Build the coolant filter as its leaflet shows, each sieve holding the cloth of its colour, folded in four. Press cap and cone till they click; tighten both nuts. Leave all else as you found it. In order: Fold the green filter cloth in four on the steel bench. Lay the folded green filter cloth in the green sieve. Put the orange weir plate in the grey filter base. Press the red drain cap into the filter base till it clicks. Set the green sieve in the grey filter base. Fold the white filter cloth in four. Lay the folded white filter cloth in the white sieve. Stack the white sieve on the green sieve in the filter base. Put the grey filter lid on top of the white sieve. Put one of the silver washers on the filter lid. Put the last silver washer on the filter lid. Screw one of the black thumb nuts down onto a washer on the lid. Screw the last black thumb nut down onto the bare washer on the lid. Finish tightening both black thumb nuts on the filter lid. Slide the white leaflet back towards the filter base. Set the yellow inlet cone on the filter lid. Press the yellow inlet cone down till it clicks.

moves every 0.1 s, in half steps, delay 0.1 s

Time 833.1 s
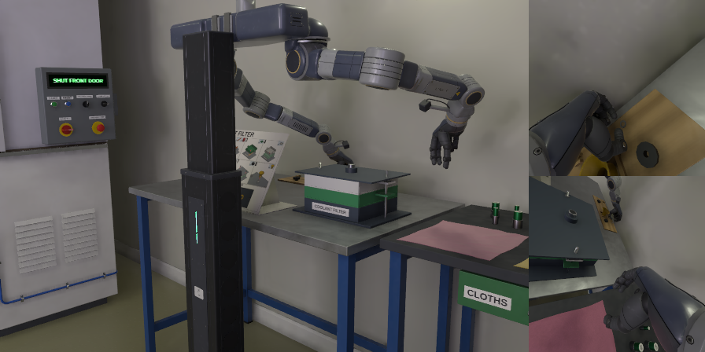C510 R628553604500600500498500600052t515513624i523580626m507580625r490541566l478540559e567488541 L584597765501600500420501440010t517472606i518437608m506456574r490460566l478462559e491514743

L501516506
L501516506i499496500
Li499495501
L499504507
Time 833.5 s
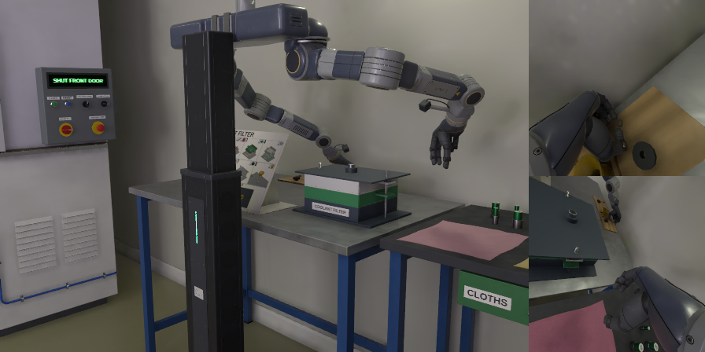C510 R628553604500600500498500600052t515513624i523580626m507580625r490541566l478540559e567488541 L584600765501600500420501440010t517472606i518437607m506456574r490460566l478462559e492515741

Li499494501
hold
L498498506i499494500
L494488501i499494500
L488476496498496503500i499494500
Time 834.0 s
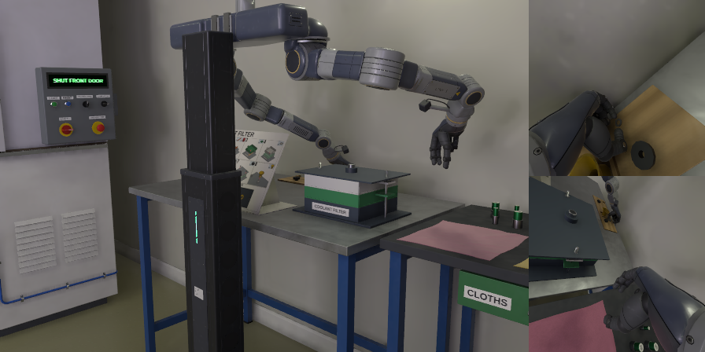C510 R628553604500600500498500600052t515513624i523580626m507580625r490541566l478540559e567488541 L584600765502600501420502440011t517472606i518436608m506456574r490460566l478462559e491516741

L491476495499486502500i499495501e497484510
L494486498499476502500
L497492498500470500500i499499501
L497494500500468500500i500501500
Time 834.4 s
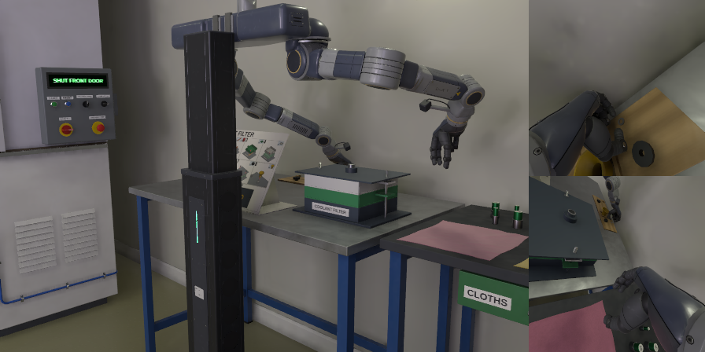C510 R628553605500600500498500600052t515513624i523580626m507580625r490541566l478540559e566488541 L583597764501600500426500433014t517472606i517430608m506456574r490460566l478462559e490514743

L497496500500470500500i500502500
L497498500500472500500i500504499
L498498499500470500500
L498496499503470500500i500503499
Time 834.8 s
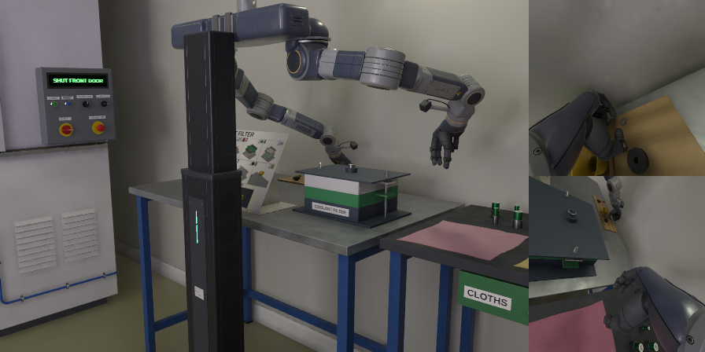C510 R628553605500600500498500600052t515513624i523580626m507580625r490541566l478540559e566488541 L583596764501600500443501418013t517472606i517432608m506456574r490460566l478462559e494515740

L498498499503470500500
L499504502500468500500i500501500
L500506503500466500500
L500504503503468500500
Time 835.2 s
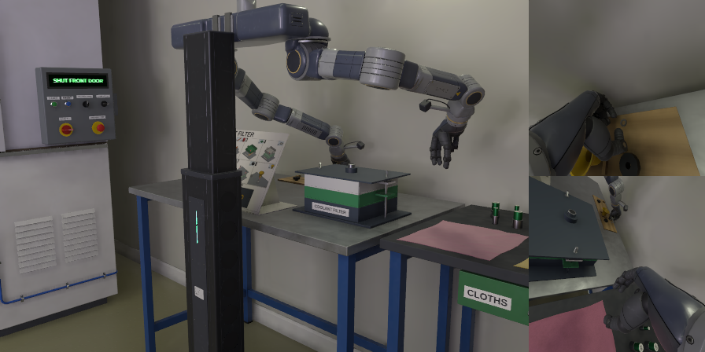C510 R628553605500600500498500600052t515513624i523580626m507580625r490541566l478540559e566488541 L583597764501600501465501406012t517472606i517434608m506456574r490460566l478462559e500515736

L499504502503480500500
L497506500500494500500
L497508500
L497508500
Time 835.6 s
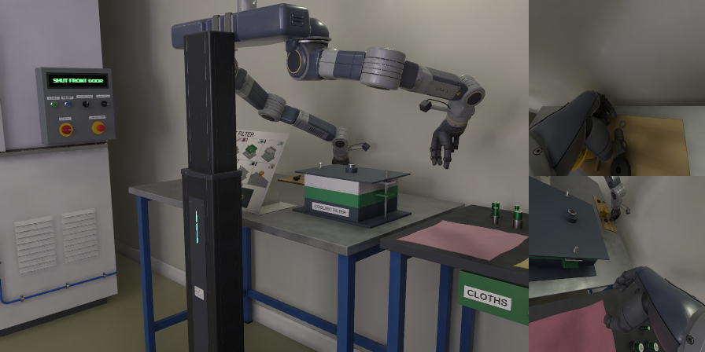C510 R628553605500600500498500600052t515513624i523580626m507580625r490541566l478540559e566488541 L584598765501600502480502402012t517472606i517434608m506456574r490460566l478462559e505516731

L497508500
R497500500 L499506502
L499502502
hold
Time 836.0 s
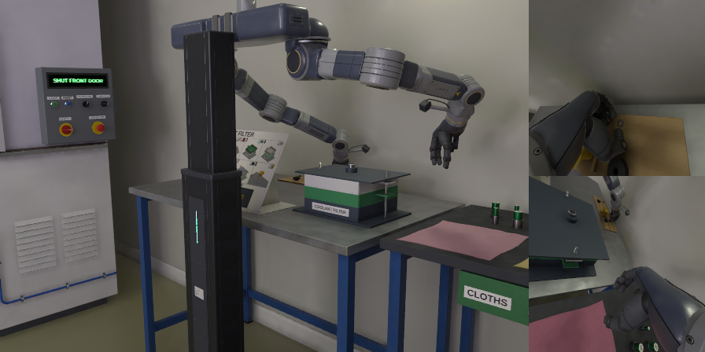C510 R628553605500600500498500600052t515513624i523580626m507580625r490541566l478540559e566488541 L584600765500600502479502402012t517472606i517434608m506456574r490460566l478462559e506517729

hold
hold
hold
L496502499
L496506499
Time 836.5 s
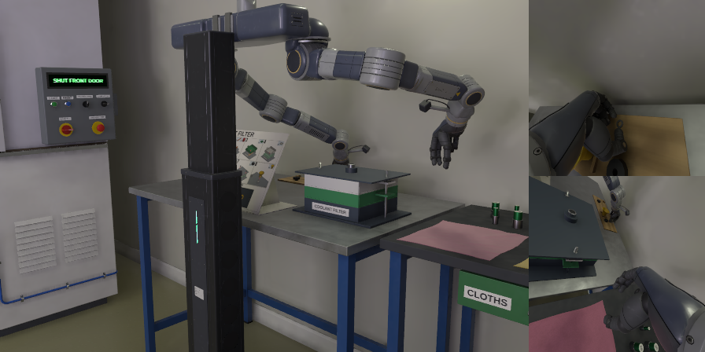C510 R628553605500600500498500600052t515513624i523580626m507580625r490541566l478540559e566488541 L584600765501600502479502402012t517472606i517434608m506456574r490460566l478462559e506517729

L497506500
L498506499
hold
Lt500500501
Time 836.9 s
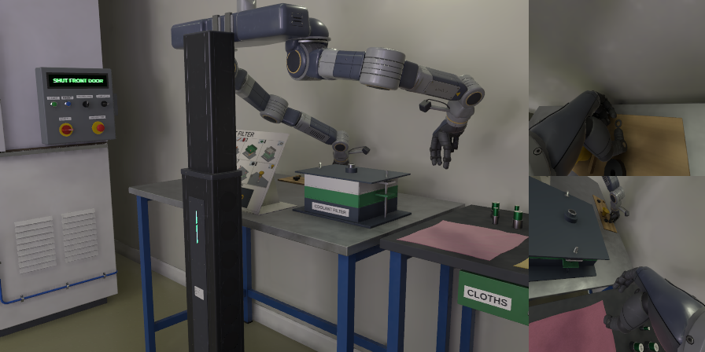C510 R628553605500600500498500600052t515513624i523580626m507580625r490541566l478540559e566488541 L584602765501600502479502402011t517472606i517435607m506456574r490460566l478462559e507517728

L496502499
hold
Lt501496501i501504501
hold
Lt500496500i500505500
Lt500497500i500505500
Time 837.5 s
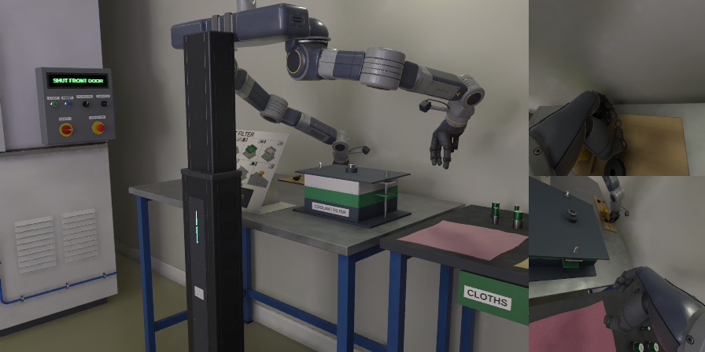C510 R628553605500600500498500600052t515513624i523580626m507580625r490541566l478540559e566488541 L584601765501600502479502402007t517469606i518437608m506456574r490460566l478462559e507517728

Li500505500
Lt500498500i500505500
Lt500501500i500500501
Lt500500499i500502499m500500499l501499500
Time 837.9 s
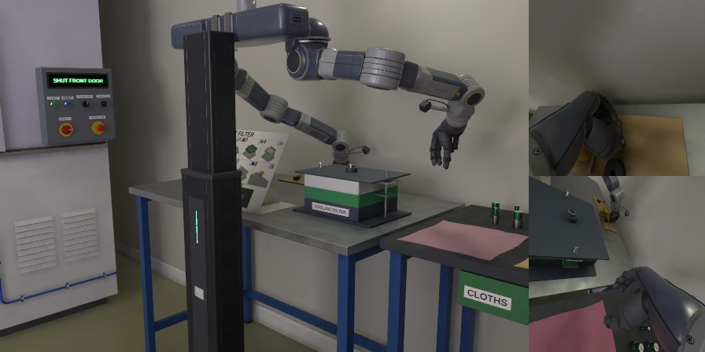C510 R628553605500600500498500600052t515513624i523580626m507580625r490541566l478540559e566488541 L584601765501600502479502402003t517467606i518442608m506456574r490460566l478462559e507517728

Lt501498498i501503498m500500497r500500497l501499498
hold
Lt501497499i501504499m500500497l501500497
Lt500497499m500500497r500500497
Lm500500497l500500498
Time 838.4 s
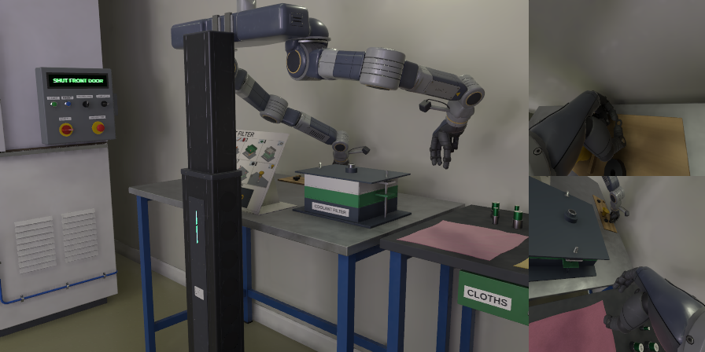C510 R628553605500600500498500600052t515513624i523580626m507580625r490541566l478540559e566488541 L584602765501600502479502402003t518467606i519441607m506456571r490460563l479461557e507517728

Lm500500497r500500497l500500498
hold
Lm500500497r500499497l500499498
L496496499
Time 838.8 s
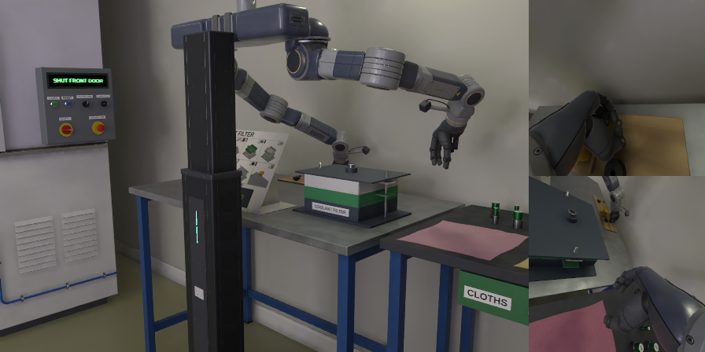C510 R628553605500600500498500600052t515513624i523580626m507580625r490541566l478540559e566488541 L584601765501600502479502402003t518467606i519442608m506456568r490460560l479461554e507517728

L496488499e500490510
L497480500m500499498r500499499l500499499
L496478499
L496480499
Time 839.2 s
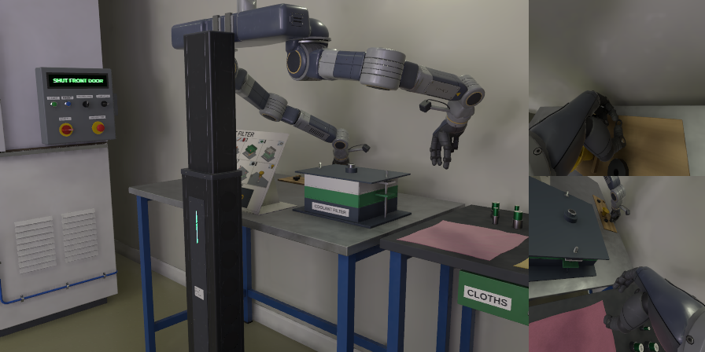C510 R628553605500600500498500600052t515513624i523580626m507580625r490541566l478540559e566488541 L584599765501600502479502402003t518467606i519442608m506456565r490459558l478459553e506515730

L496482499
L497488500
hold
hold
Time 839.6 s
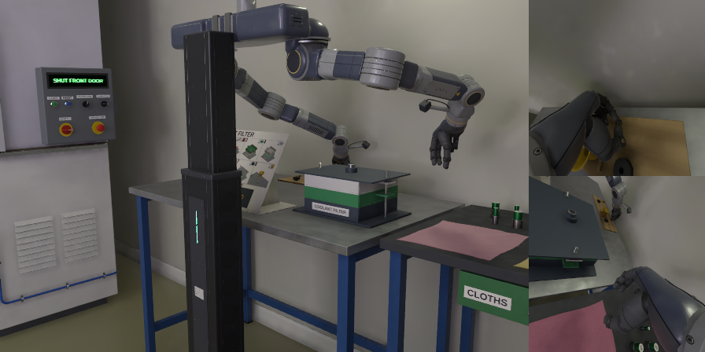C510 R628553605500600500498500600052t515513624i523580626m507580625r490541566l478540559e566488541 L584596765501600502479502402003t518467606i519442608m506455564r490459558l478459552e505514732

R497498500
L496496499
L494480495500502500500
L489466491500506500500
L489460489500508500500
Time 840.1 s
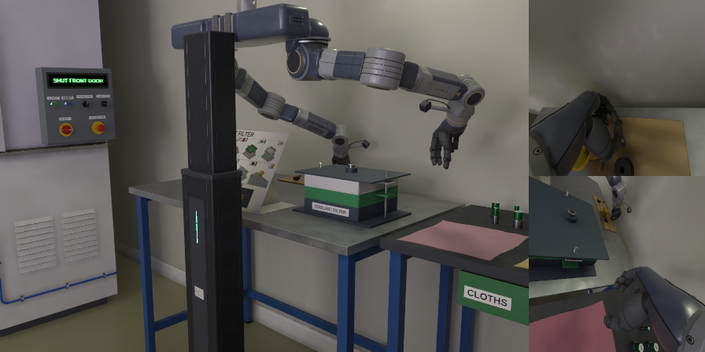C510 R628553605500600500498500600052t515513624i523580626m507580625r490541566l478540559e566488541 L584594765500600502479502402003t518467606i519442608m506455564r490459558l478459552e504514733

L489460489500508500500
L489460489497508500500
L491460485497508500500e483480522
L494458465499516502500e487478520
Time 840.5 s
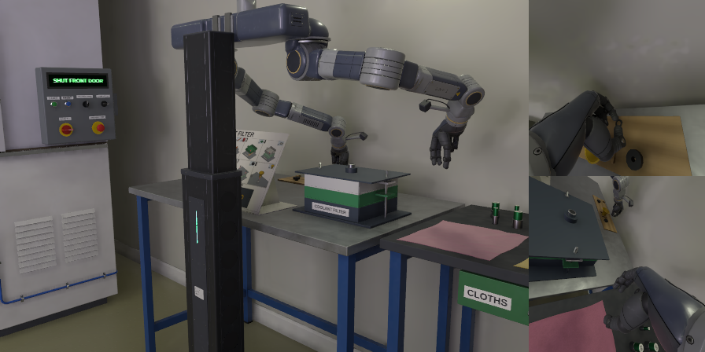C510 R628553605500600500498500600052t515513624i523580626m507580625r490541566l478540559e566488541 L582586762501600502473502404003t518467606i519442608m506455564r490459558l478459552e498511739

L499454446500524500500e485482519
L501454437498526499500e488484516
L499454436499526502500
L501454434499528502500
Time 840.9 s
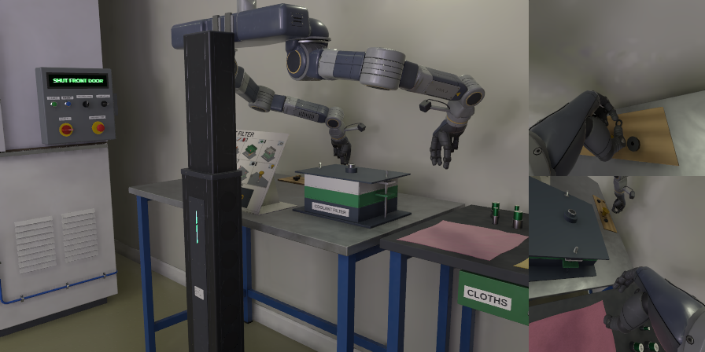C510 R628553605500600500498500600052t515513624i523580626m507580625r490541566l478540559e566488541 L582576752501600501458501409003t518467606i519442608m506455564r490459558l478459552e495507744

L501454434497528500500
L501454437497528500500
L501454437499528502500e505476507
L502452436500526500500e509474505
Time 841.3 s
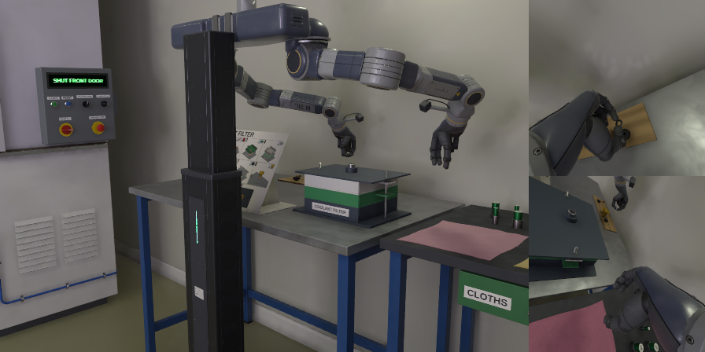C510 R628553605500600500498500600052t515513624i523580626m507580625r490541566l478540559e566488541 L583565736500600500438500422003t518467606i519442608m506455564r490459558l478459552e494502747

L502456433498526499500e513478500
L504470430497526500500
L507484427499524502500
L505490425500522500500
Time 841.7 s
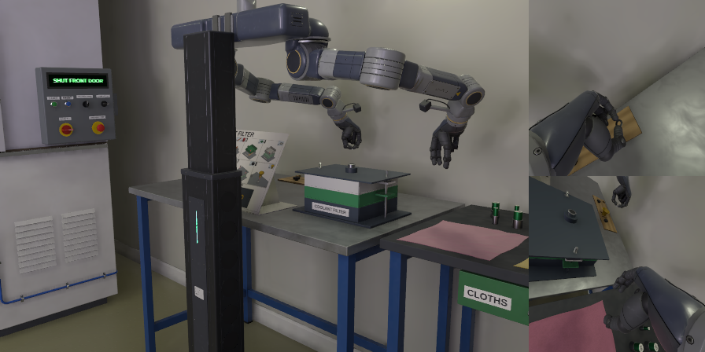C510 R628553605500600500498500600052t515513624i523580626m507580625r490541566l478540559e566488541 L584557723500600500425500434003t518467606i519442608m506455564r490459558l478459552e496499746

L506490424500522500500e528494484
L506490424498522499500e529492482
L506490424498522499500e528496481
L506490424500524500500e531498476
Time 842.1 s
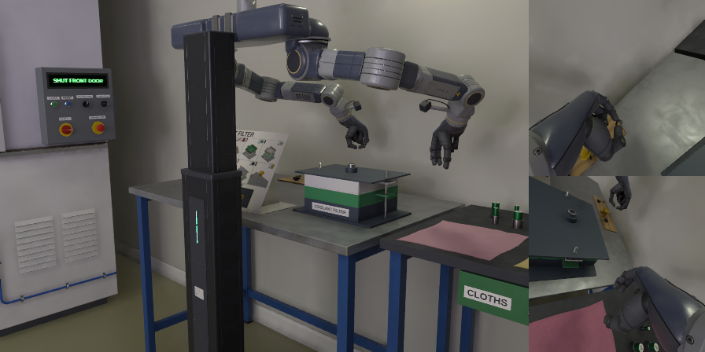C510 R628553605500600500498500600052t515513624i523580626m507580625r490541566l478540559e566488541 L586555706500600500415500448003t518467606i519442608m506455564r490459558l478459552e502498743

L508490425500524500500e533496475
L507490427498522499500e530496475
L505490425498522499500e532494472
L506488424500522500500
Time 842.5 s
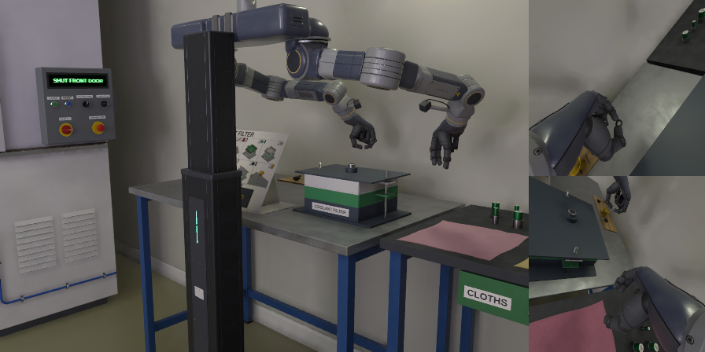C510 R628553605500600500498500600052t515513624i523580626m507580625r490541566l478540559e566488541 L588553687500600499406500465003t518467606i519442608m506455564r490459558l478459552e510497736

L508488425500522500500
L508490425498524499500
L505490425498524499500
L505490425500522500500e531488463
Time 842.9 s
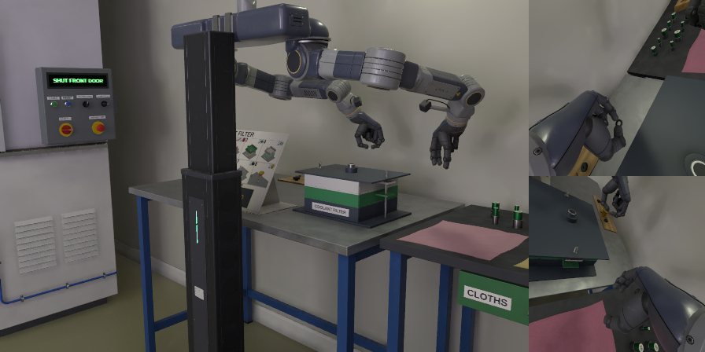C510 R628553605500600500498500600052t515513624i523580626m507580625r490541566l478540559e566488541 L590551672500600499402500480003t518467606i519442608m506455564r490459558l478459552e515496730

L505490425501522498500
L505498432498518499500
L501504440498516499500
L499506446500514500500
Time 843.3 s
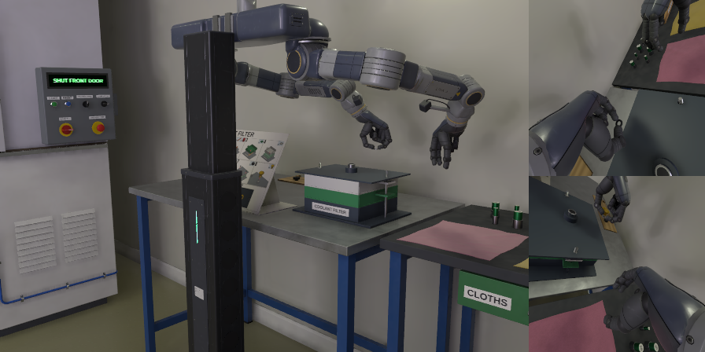C510 R628553605500600500498500600052t515513624i523580626m507580625r490541566l478540559e566488541 L592550656500600499400500496003t518467606i519442608m506455564r490459558l478459552e522495722

L499508446500514500500
L499508446498514499500e518500464
L499508446498514499500
L500506444501514498500
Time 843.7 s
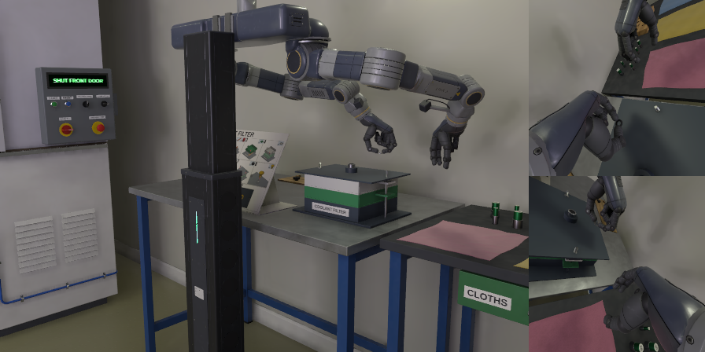C510 R628553605500600500498500600052t515513624i523580626m507580625r490541566l478540559e566488541 L593552644500600499400500507003t518467606i519442608m506455564r490459558l478459552e526496714

L499508443500514500500
L498508445498516499500
L498508450498514499500
L499512466
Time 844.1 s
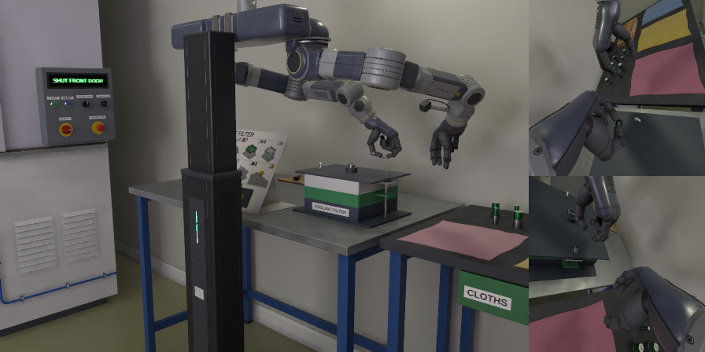C510 R628553605500600500498500600052t515513624i523580626m507580625r490541566l478540559e566488541 L593554631500600499402500519003t518467606i519442608m506455564r490459558l478459552e528497706

L498518486501502498500
L498522493e501504488
L497520495
L495510496
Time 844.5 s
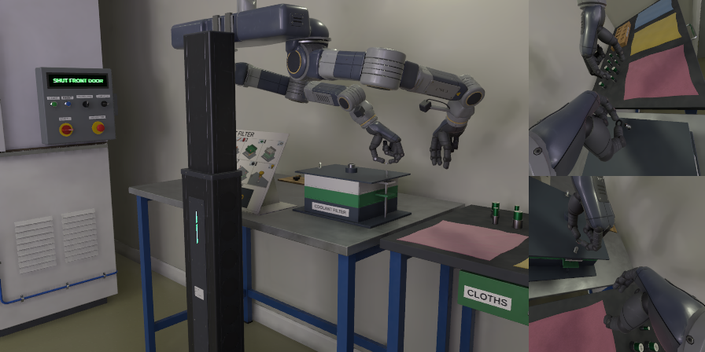C510 R628553605500600500498500600052t515513624i523580626m507580625r490541566l478540559e566488541 L593559626500600500402500522003t518467606i519442608m506455564r490459558l478459552e529499701

L497504498
hold
L497498500
hold
